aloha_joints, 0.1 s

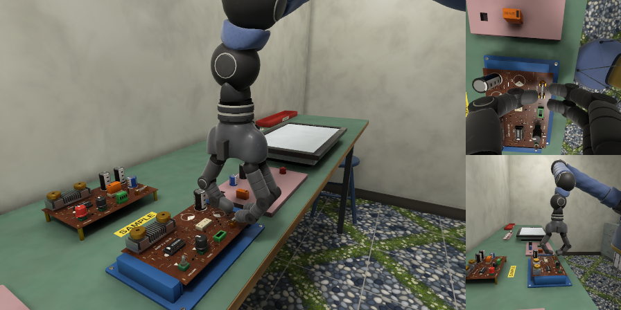R joints 118 5 -111 114 -63 18 6, 584 143 51, 1 -1 -100, -98 -21 -1, 14, tips 0 -20 159, 15 17 160, -15 17 160. Torso joints 523. Camera 279 472 311, 65 -69 -31, -73 -69 -1
[2.066, 0.088, -1.932, 1.992, -1.104, 0.315, 0.109, 0.09, 0.000, -0.020, 0.159, 0.015, 0.017, 0.160, -0.015, 0.017, 0.160, 0.523]

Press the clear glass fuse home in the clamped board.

[2.069, 0.093, -1.925, 2.015, -1.104, 0.311, 0.127, 0.10, 0.000, -0.020, 0.159, 0.015, 0.018, 0.160, -0.015, 0.017, 0.160, 0.523]
